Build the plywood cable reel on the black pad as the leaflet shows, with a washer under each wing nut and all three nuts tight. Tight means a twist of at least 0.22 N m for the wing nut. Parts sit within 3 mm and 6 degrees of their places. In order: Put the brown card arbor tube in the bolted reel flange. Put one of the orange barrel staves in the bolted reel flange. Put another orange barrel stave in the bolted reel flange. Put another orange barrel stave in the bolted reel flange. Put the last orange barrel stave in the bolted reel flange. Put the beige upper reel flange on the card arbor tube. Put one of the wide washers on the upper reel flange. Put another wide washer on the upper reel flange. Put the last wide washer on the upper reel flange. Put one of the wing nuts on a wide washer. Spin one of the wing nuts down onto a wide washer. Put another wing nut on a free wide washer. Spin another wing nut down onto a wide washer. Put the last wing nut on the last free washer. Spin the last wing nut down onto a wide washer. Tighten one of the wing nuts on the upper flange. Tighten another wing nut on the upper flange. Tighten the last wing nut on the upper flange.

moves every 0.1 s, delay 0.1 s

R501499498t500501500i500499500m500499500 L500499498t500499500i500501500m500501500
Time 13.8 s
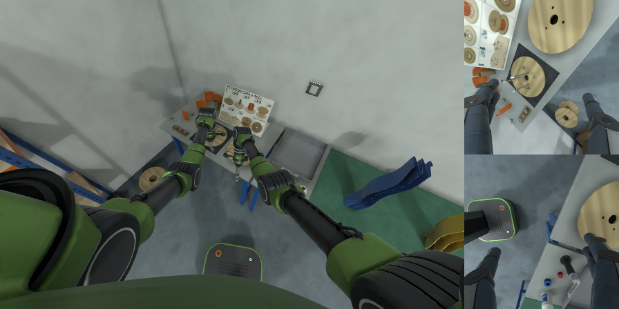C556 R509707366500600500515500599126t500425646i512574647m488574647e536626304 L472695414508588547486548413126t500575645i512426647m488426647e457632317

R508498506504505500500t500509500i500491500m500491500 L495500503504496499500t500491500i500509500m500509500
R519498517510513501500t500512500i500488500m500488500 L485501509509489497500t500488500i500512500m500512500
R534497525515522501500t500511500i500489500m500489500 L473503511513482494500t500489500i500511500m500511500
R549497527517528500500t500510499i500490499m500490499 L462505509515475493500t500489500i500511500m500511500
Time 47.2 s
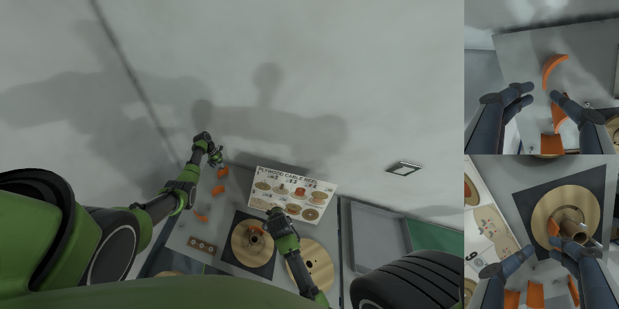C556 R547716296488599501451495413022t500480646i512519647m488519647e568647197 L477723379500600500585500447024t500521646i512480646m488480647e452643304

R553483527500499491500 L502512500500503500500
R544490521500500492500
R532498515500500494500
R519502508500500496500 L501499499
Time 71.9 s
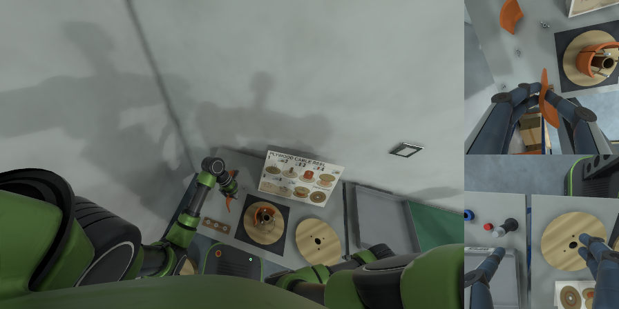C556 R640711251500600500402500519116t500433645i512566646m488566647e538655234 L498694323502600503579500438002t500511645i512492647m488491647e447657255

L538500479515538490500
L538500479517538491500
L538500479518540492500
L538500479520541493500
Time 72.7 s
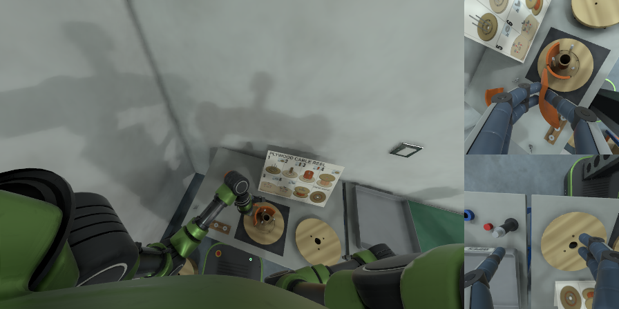C556 R640711251500600500402500519116t500433645i512566646m488566647e538655234 L524695311532591527502528404002t500511645i512492647m488491647e445657254

L535500481527552502500
L534499483527553504500
L533499484526553507500
L533499484525553509500
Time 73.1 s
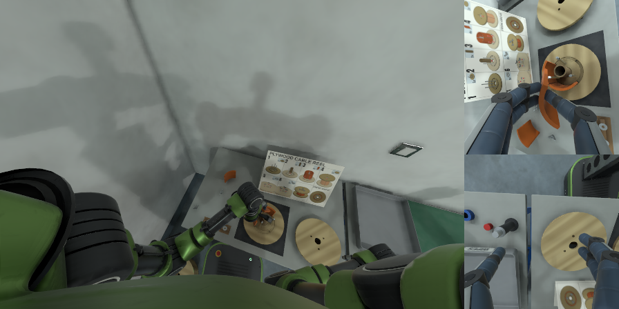C556 R640711251500600500402500519116t500433645i512566646m488566647e538655234 L536695305548582530452553430002t500511645i512492647m488491647e447657255

L532499484523553512500i500507497m500509496
L533499484522553515500
L534499484520553518500
L536498483518553521500
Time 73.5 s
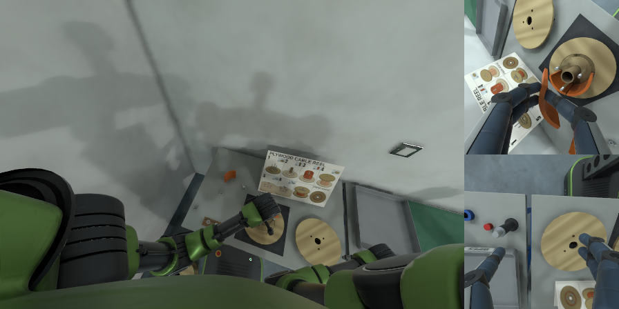C556 R640711251500600500402500519116t500433645i512566646m488566647e538655234 L547695301554582521419557485002t500511645i512492647m488491647e453657258

L537499483515551524500
L538501482511548526500
L536509484506542529500
L531521486501535532500
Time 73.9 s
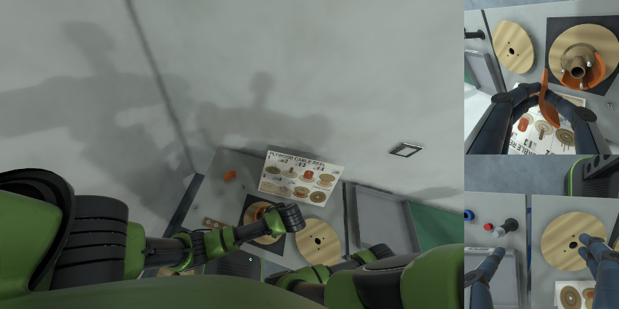C556 R640711251500600500402500519116t500433645i512566646m488566647e538655234 L559695295541591509416533543002t500511645i512492647m488491647e469654261

L518537491498524531500
L501553497496512525500
L486562502497504516500
L478562505498500508500
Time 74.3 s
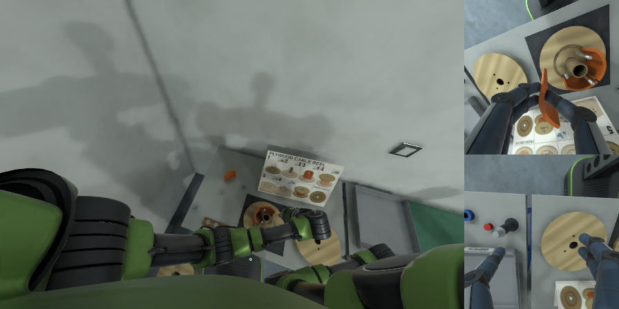C556 R639711251500600500402500519116t500433645i512566646m488566647e538655234 L565706292510600500427507568002t500511645i512492647m488491647e488647263

L478553505
L483540504
L489526502
hold
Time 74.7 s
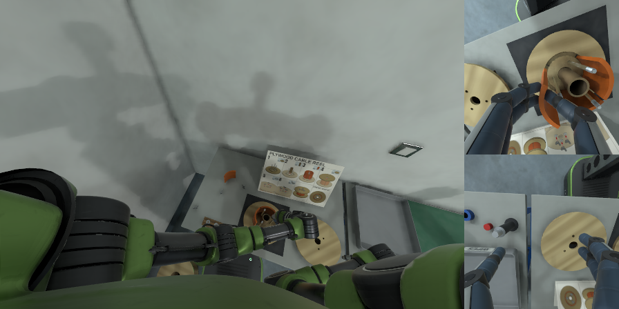C556 R639711251500600500402500519116t500433645i512566646m488566647e538655234 L559725294502600498427503568002t500511645i512492647m488491647e489646265

hold
hold
hold
hold
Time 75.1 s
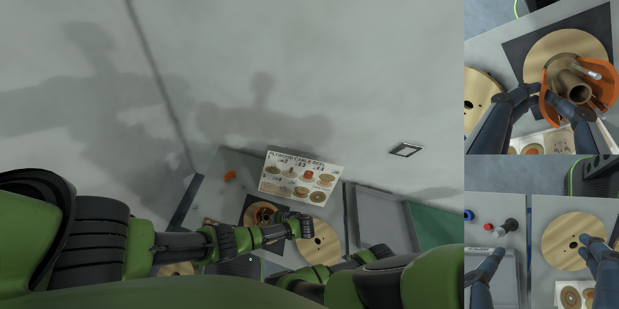C556 R639711251500600500402500519116t500433645i512566646m488566647e538655234 L558728294502600498427503568002t500511645i512492647m488491647e489646265

hold
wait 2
L498499500
hold
hold
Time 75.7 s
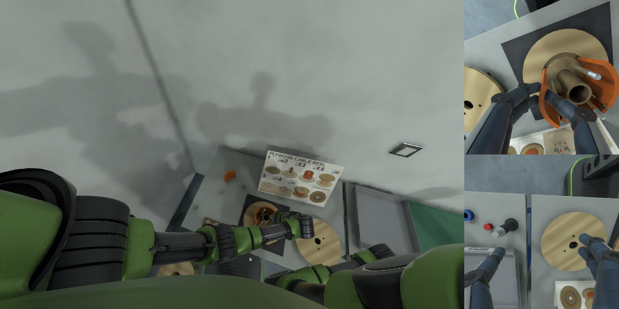C556 R639711251500600500402500519116t500433645i512566646m488566647e538655234 L558728294503600498427503568002t500511645i512492647m488491647e489647265

hold
hold
L499501499501498498500
L498503499502497497500
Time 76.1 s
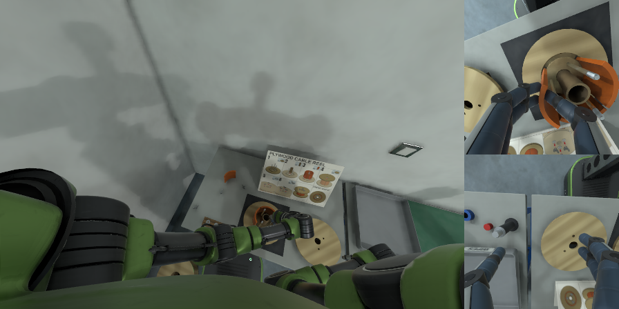C556 R639711251500600500402500519116t500433645i512566646m488566647e538655234 L558728294503600498427503568002t500511645i512492647m488491647e489647265

L498505498502497497500
L498506499
L499507499
L499507499
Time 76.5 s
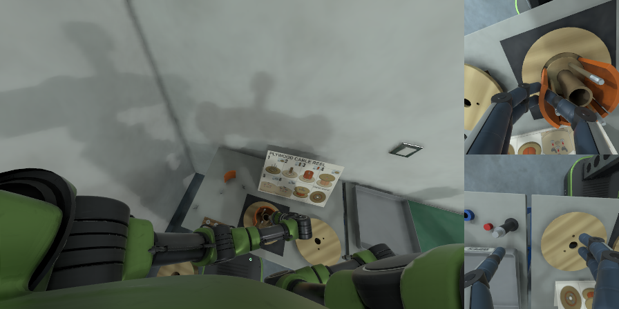C556 R639711251500600500402500519116t500433645i512566646m488566647e538655234 L558729294505600500425504566002t500511645i512492647m488491647e487647264

L499506499
L499506499
hold
L499502500
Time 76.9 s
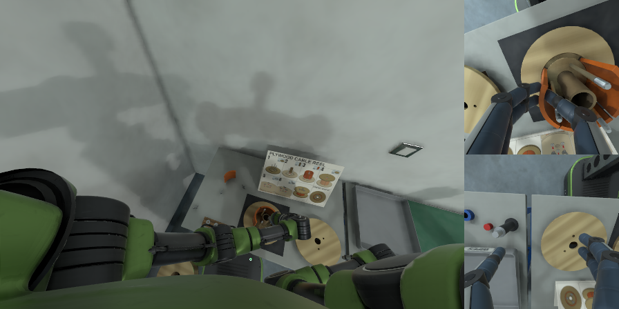C556 R639711251500600500402500519116t500433645i512566646m488566647e538655234 L558732294505600500425504566002t500511645i512492647m488491647e488647264

hold
hold
hold
Lt500493497i500505498m500507497
Lt500498499i500502499m500502499
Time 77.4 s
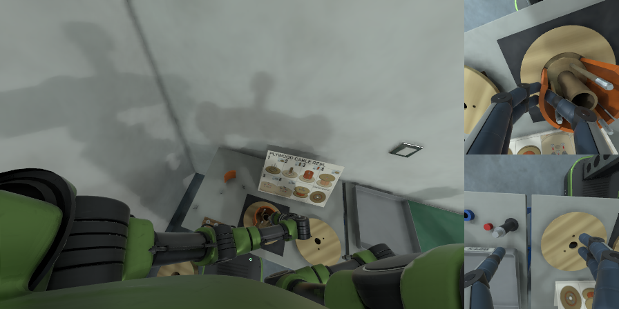C556 R639711251500600500402500519116t500433645i512566646m488566647e538655234 L558732294506600500425504566002t500511645i512492647m488491647e488647265

Lt500501500i500499500m500499500
Lt500502500i500498500m500498500
Lt500503500i500497500m500497500
Lt500504500i500496500m500496500
Lt500508500i500491500m500491500
Lt500506500m500493500
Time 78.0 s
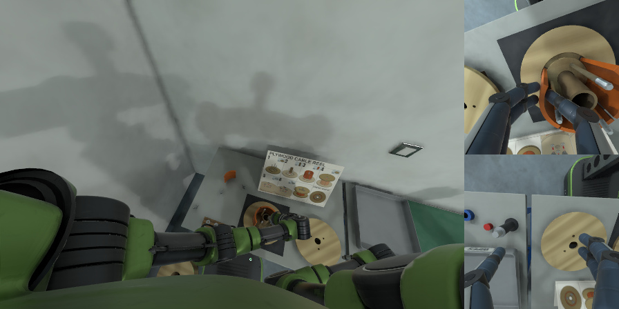C556 R639711251500600500402500519116t500433645i512566646m488566647e538655234 L558732294506600500425504566009t500514646i512489647m488488647e488647265

hold
hold
L499498499
L499490499
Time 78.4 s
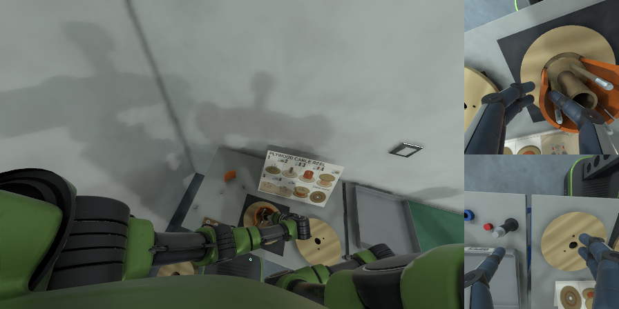C556 R639711251500600500402500519116t500433645i512566646m488566647e538655234 L558732294505600500425504566022t500520646i512481647m488481647e488647265

L498479500
L495465505
L488457513501500500500
L474463529502501499500
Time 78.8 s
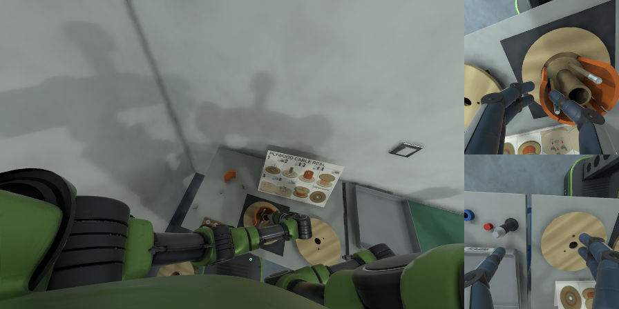C556 R639711251500600500402500519116t500433645i512566646m488566647e538655234 L557727295506600500425504566022t500520646i512481647m488481647e486648264

L461475544
L450488555502502499500
L446495560503502499500
L445498561503502500500
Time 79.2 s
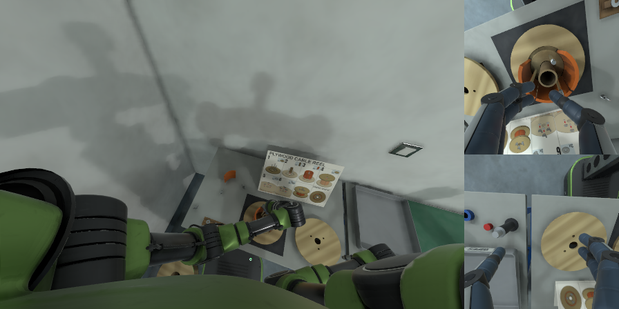C556 R639711251500600500402500519116t500433645i512566646m488566647e538655234 L546717309507600502426504567022t500520646i512481647m488481647e473653266

L445499562503502500500
L445499562503502500500
L445499562504503499500
L445499562
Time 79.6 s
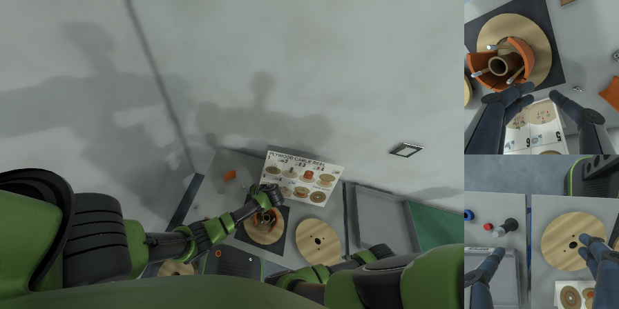C556 R640711251500600500402500519116t500433645i512566646m488566647e538655234 L531717327508600503427503569022t500520646i512481647m488481647e466654267

L444499562504502499500
L444499562504502499500
L445500562504502499500
L445501562504502500500
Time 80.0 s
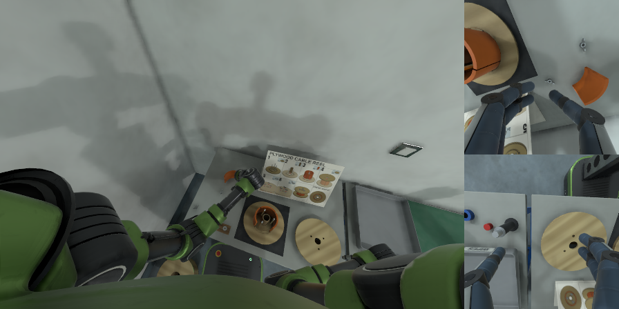C556 R640711251500600500402500519116t500433645i512566646m488566647e538655234 L514717347509599506429502571022t500520646i512481647m488481647e461655270

L447504560504502500500
L454513551503502500500
L464523539503502500500
L478527525
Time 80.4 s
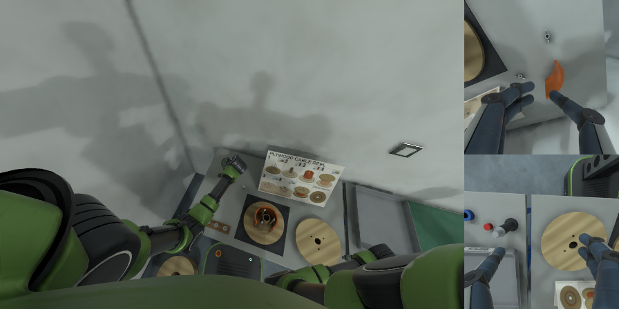C556 R640711251500600500402500519116t500433645i512566646m488566647e538655234 L496719368510599509431500572022t500520646i512481647m488481647e459654277

L488525512
L496516505
L498509501
hold
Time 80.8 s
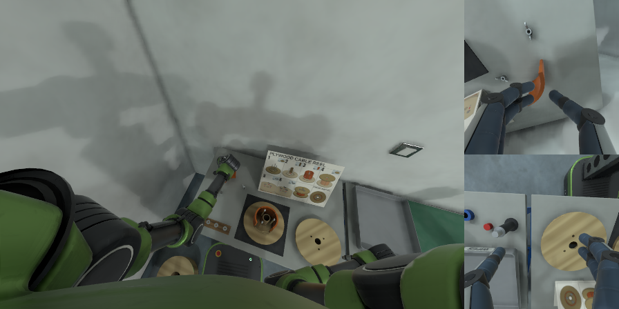C556 R640711251500600500402500519116t500433645i512566646m488566647e538655233 L492726373510599510432499573022t500520646i512481647m488481647e459653279

hold
hold
hold
L500505499t500501500i500499500m500499500
L500510499499500499500
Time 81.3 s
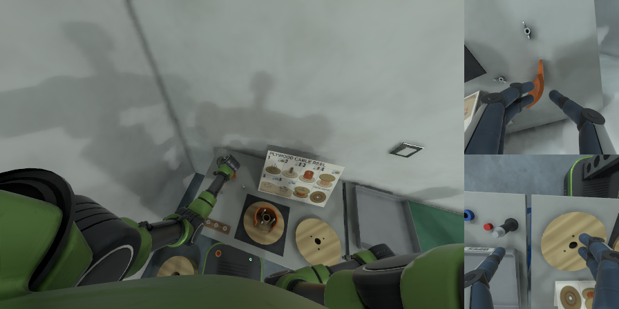C556 R640711251500600500402500519116t500433645i512566646m488566647e538655234 L491727373510599511432499573022t500520646i512481647m488481647e459653279

L500514499
L500516500
L500515500
L500513500
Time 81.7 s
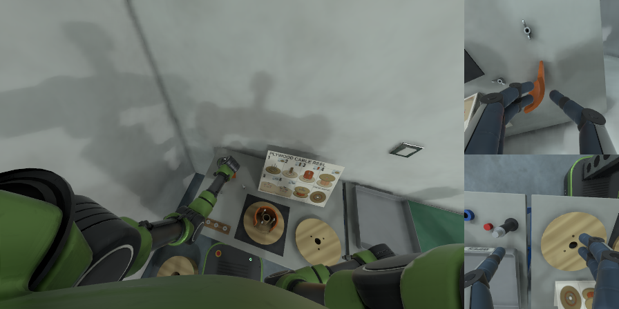C556 R640711251500600500402500519116t500433645i512566646m488566647e538655234 L492731373510599510432500573024t500521646i512480647m488480647e460653281

L499509499
hold
hold
hold
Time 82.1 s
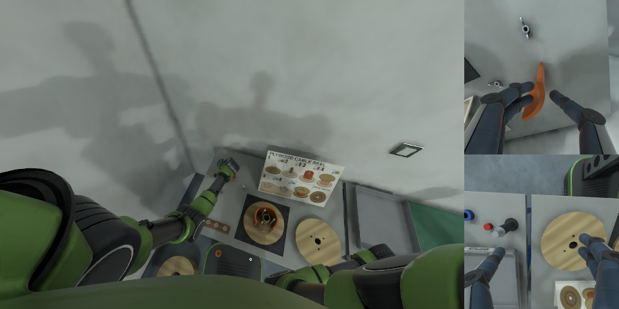C556 R640711251500600500402500519116t500433645i512566646m488566647e538655233 L492735373511599510432500573024t500521646i512480647m488480647e460652282

Lt500495500i500505500m500505500
Li500506500m500506500
Lt500495500i500506500m500506500
Lt500494500i500506500m500506500
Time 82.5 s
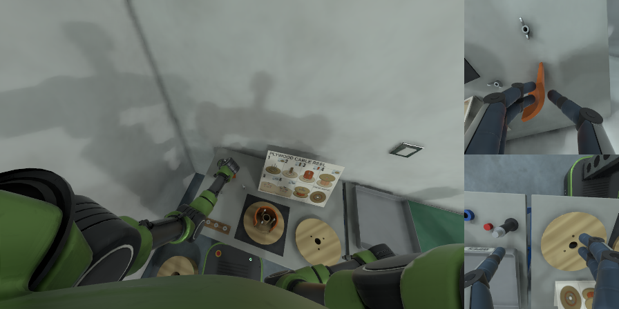C556 R640711251500600500402500519116t500433645i512566646m488566647e538655234 L492735373511599510432500573016t500517646i512484647m488484647e460652282

Lt500495500i500506500m500506500
Lt500494500i500506500m500506500
Lt500494499i500507499m500507499
Lt500498499i500503499m500503499
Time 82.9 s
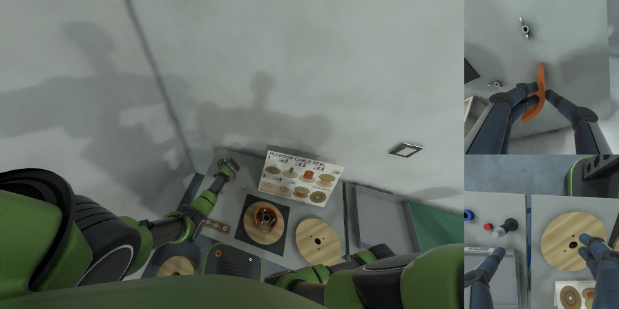C556 R640711251500600500402500519116t500433645i512566646m488566647e538655234 L492735373511599510432500573006t500513646i512489648m488489648e460652282

Lt500494497i500505497m500505497
Lt500491495i500507496m500508496
L500497499t500489495i500508496
L499488499
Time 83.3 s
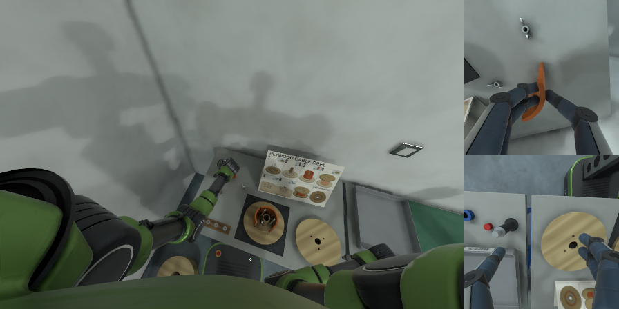C556 R640711251500600500402500519116t500433645i512566646m488566647e538655234 L492735373511599510432500573004t500512645i512490647m488490647e460652282

L500478495500497500500i500507497
L504476480499488500500m500509496
L509479462498478500500
L514486445497468500500
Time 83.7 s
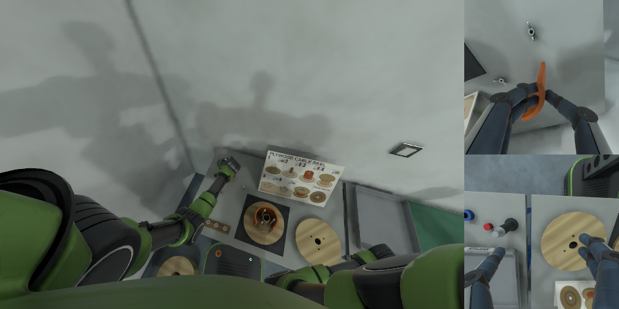C556 R640711251500600500402500519116t500433645i512566646m488566647e538655233 L492729370510599510427500568004t500512645i512490647m488490647e460653279

L517492434496462500500
L519496429496458500500
L519498426496456500500
L519498425497456499500
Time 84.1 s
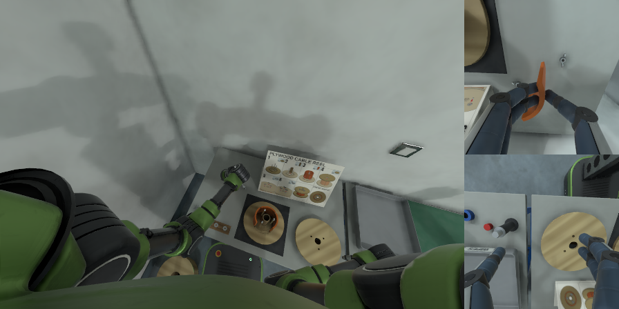C556 R640711251500600500402500519116t500433645i512566646m488566647e538655234 L498727350507599510406503533004t500512645i512490647m488490647e459655272

L519498425499457497500
L518499424503460490500
L517499424506461484500
L518499424505458481500
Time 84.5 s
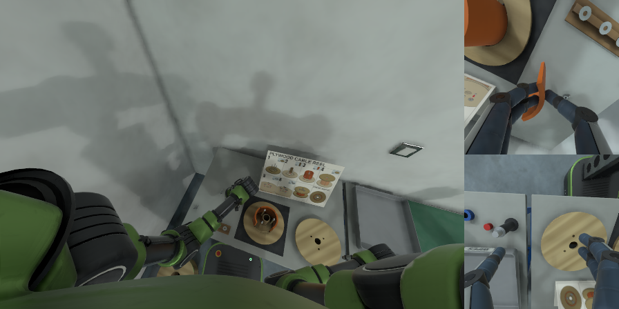C556 R639711251500600500402500519116t500433645i512566646m488566647e538655233 L504726326507599515401509487004t500511645i512490647m488490647e456656264

L521499426501453480500
L527498430496449484500
L533498434491446490500
L542498439487447498500
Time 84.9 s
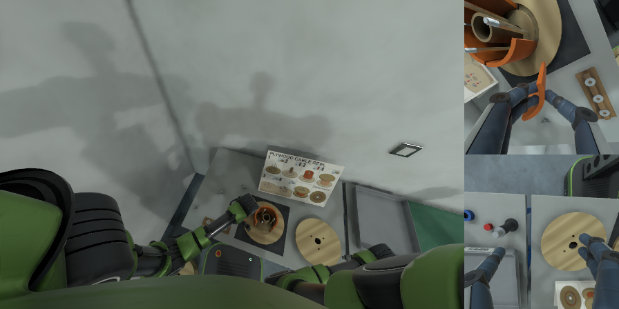C556 R640711252500600500402500519116t500433645i512566646m488566647e539655234 L513726304517596524424528441004t500511645i512490647m488490647e446657255

L549498444484449505500
L557498451484454512500
L562498460486460516500
L561500479491467514500
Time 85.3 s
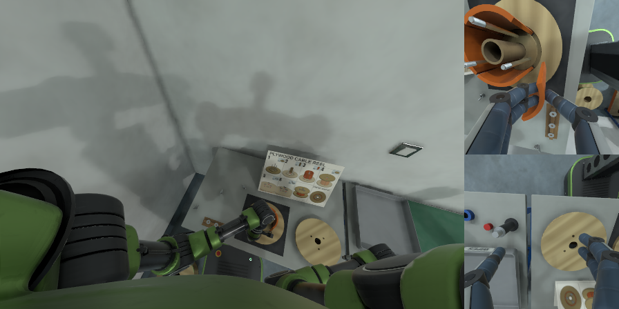C556 R640711251500600500402500519116t500433645i512566646m488566647e539655234 L528726287500599515466514407004t500511645i512490647m488490647e453657258

L555503498495473509500
L539505512498481504500
L524505518
L511503514
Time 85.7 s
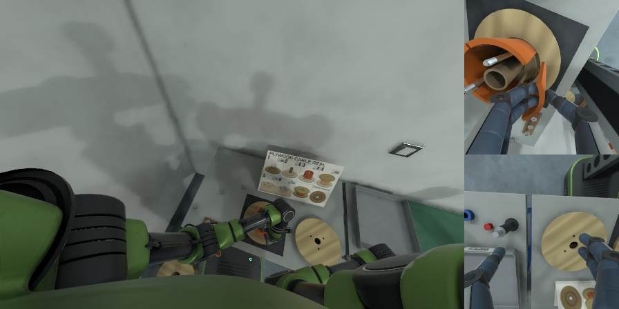C556 R639711251500600500402500519116t500433645i512566646m488566647e538655234 L543727285486599507492506400004t500511645i512490647m488490647e473652266

L504501508
hold
hold
hold
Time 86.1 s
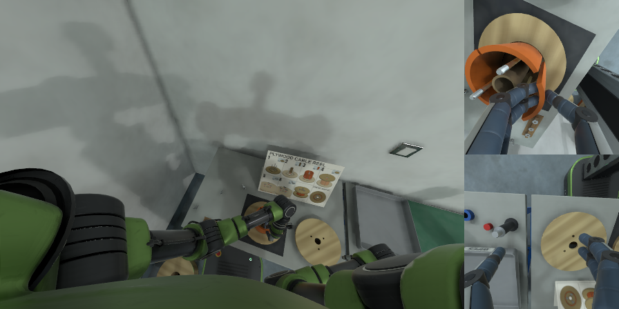C556 R639711251500600500402500519116t500433645i512566646m488566647e538655234 L546728288486599507494506400004t500511645i512490647m488490647e478651269

hold
hold
L500501501500500501500
L501503501500500502500
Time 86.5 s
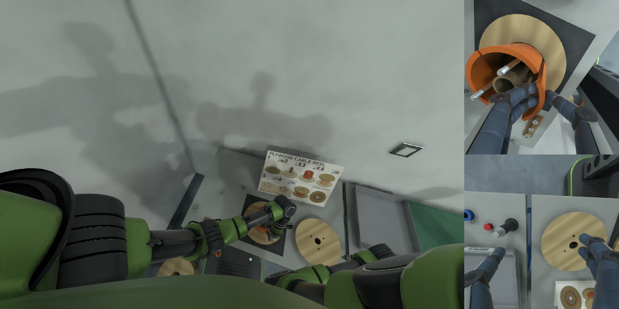C556 R639711251500600500402500519116t500433645i512566646m488566647e538655234 L546728288486599507494506400004t500511645i512490647m488490647e477651269

L501505501
L500506500
L499507500
L499507500
